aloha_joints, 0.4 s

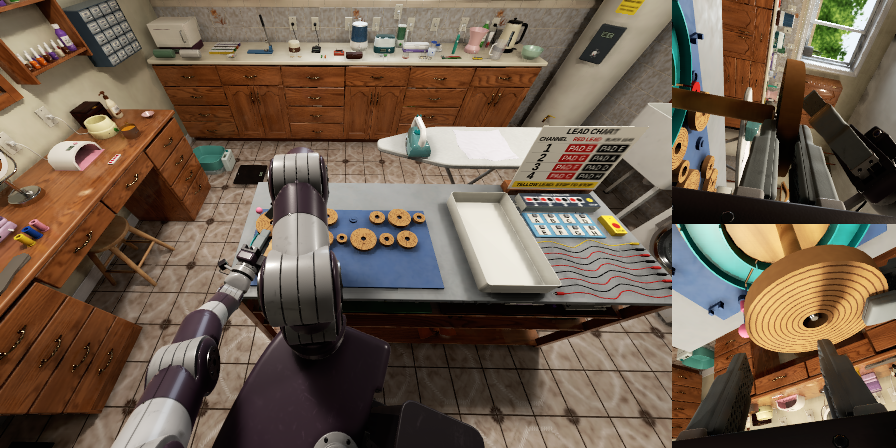R joints 64 -6 74 68 55 44 -103, 353 -502 246, 61 5 -79, 1 100 7, 57. L joints -55 59 54 28 -39 -57 -66, 346 -416 205, 6 -100 -1, 1 -1 100, 15. Torso joints 804. Base. Head -69 52. Camera -32 -74 853, 22 -57 -79, -93 -36 0
[-0.952, 1.030, 0.939, 0.488, -0.678, -1.000, -1.157, 0.16, 1.116, -0.111, 1.291, 1.183, 0.957, 0.761, -1.797, 0.60, 0.804, 0.000, 0.000, 0.000, -1.207, 0.908]

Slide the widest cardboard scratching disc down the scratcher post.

[-0.950, 1.053, 0.932, 0.479, -0.677, -1.007, -1.161, 0.11, 1.116, -0.111, 1.291, 1.183, 0.957, 0.761, -1.797, 0.60, 0.804, 0.000, 0.000, 0.000, -1.205, 0.908]
